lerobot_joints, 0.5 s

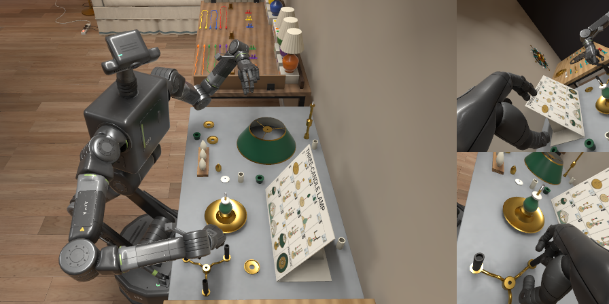R joints 53 67 -55 104 108 -71 -51, 386 -259 132, -13 2 -99, 15 99 0, 27, tips 16 18 106, 16 76 107, 6 44 74, -10 40 66, -21 39 59. L joints 8 43 50 113 116 -96 -36, 328 369 341, 35 -54 -76, -42 64 -65, 63, tips 15 -8 125, 24 -85 126, 6 -86 125, -10 -41 66, -21 -39 59. Torso joints 259. Base. Camera 681 -864 1197, -24 69 -69, 94 33 0
{"right_j1.pos": 52.6, "right_j2.pos": 66.6, "right_j3.pos": -55.0, "right_j4.pos": 104.4, "right_j5.pos": 107.7, "right_j6.pos": -71.3, "right_j7.pos": -51.4, "right_grip.pos": 28, "right_thumb_x.pos": 15.9, "right_thumb_y.pos": 17.9, "right_thumb_z.pos": 106.2, "right_index_x.pos": 16.1, "right_index_y.pos": 76.3, "right_index_z.pos": 107.3, "right_middle_x.pos": 6.4, "right_middle_y.pos": 43.8, "right_middle_z.pos": 74.0, "right_ring_x.pos": -9.7, "right_ring_y.pos": 40.3, "right_ring_z.pos": 65.9, "right_little_x.pos": -21.3, "right_little_y.pos": 38.6, "right_little_z.pos": 59.4, "left_j1.pos": 8.3, "left_j2.pos": 42.9, "left_j3.pos": 49.6, "left_j4.pos": 112.7, "left_j5.pos": 116.3, "left_j6.pos": -95.6, "left_j7.pos": -36.2, "left_grip.pos": 66, "left_thumb_x.pos": 15.0, "left_thumb_y.pos": -7.6, "left_thumb_z.pos": 124.7, "left_index_x.pos": 23.7, "left_index_y.pos": -85.5, "left_index_z.pos": 125.5, "left_middle_x.pos": 6.2, "left_middle_y.pos": -85.6, "left_middle_z.pos": 125.5, "left_ring_x.pos": -9.8, "left_ring_y.pos": -40.8, "left_ring_z.pos": 65.6, "left_little_x.pos": -20.9, "left_little_y.pos": -38.9, "left_little_z.pos": 59.4, "t1.pos": 258.5, "forward.pos": 0.0, "left.pos": 0.0, "turn_left.pos": 0.0}

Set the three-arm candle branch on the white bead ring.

{"right_j1.pos": 50.3, "right_j2.pos": 67.8, "right_j3.pos": -54.9, "right_j4.pos": 102.8, "right_j5.pos": 108.0, "right_j6.pos": -69.6, "right_j7.pos": -55.3, "right_grip.pos": 28, "right_thumb_x.pos": 15.9, "right_thumb_y.pos": 17.6, "right_thumb_z.pos": 106.0, "right_index_x.pos": 15.9, "right_index_y.pos": 76.3, "right_index_z.pos": 107.2, "right_middle_x.pos": 6.5, "right_middle_y.pos": 43.9, "right_middle_z.pos": 73.3, "right_ring_x.pos": -9.9, "right_ring_y.pos": 40.8, "right_ring_z.pos": 65.3, "right_little_x.pos": -21.1, "right_little_y.pos": 38.6, "right_little_z.pos": 59.5, "left_j1.pos": 8.3, "left_j2.pos": 42.9, "left_j3.pos": 49.6, "left_j4.pos": 112.7, "left_j5.pos": 116.2, "left_j6.pos": -95.6, "left_j7.pos": -36.2, "left_grip.pos": 65, "left_thumb_x.pos": 15.0, "left_thumb_y.pos": -7.6, "left_thumb_z.pos": 124.7, "left_index_x.pos": 23.7, "left_index_y.pos": -85.0, "left_index_z.pos": 125.5, "left_middle_x.pos": 6.2, "left_middle_y.pos": -85.8, "left_middle_z.pos": 125.5, "left_ring_x.pos": -9.9, "left_ring_y.pos": -40.8, "left_ring_z.pos": 65.3, "left_little_x.pos": -20.6, "left_little_y.pos": -39.0, "left_little_z.pos": 59.5, "t1.pos": 258.6, "forward.pos": 0.1, "left.pos": 0.0, "turn_left.pos": 0.0}
